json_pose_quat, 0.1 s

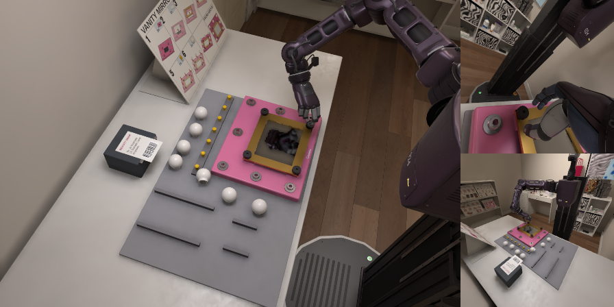R 351 -273 90, -9 12 -99, -68 72 15, 36, tips 13 15 104, 20 63 105, 5 64 105, -8 33 55, -18 33 51. Base. Camera 374 517 943, 15 -55 -82, -95 -32 4
{"arm": {"position": [0.351, -0.273, 0.090], "rotation": [0.021, 0.368, -0.927, -0.072], "gripper": 0.036, "thumb": [0.013, 0.015, 0.104], "index": [0.020, 0.063, 0.105], "middle": [0.005, 0.064, 0.105], "ring": [-0.008, 0.033, 0.055], "little": [-0.018, 0.033, 0.051]}, "base": [0.000, 0.000, 0.000]}

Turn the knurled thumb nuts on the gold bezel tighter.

{"arm": {"position": [0.343, -0.273, 0.091], "rotation": [0.029, 0.419, -0.905, -0.066], "index": [0.020, 0.064, 0.105], "ring": [-0.009, 0.033, 0.055]}}
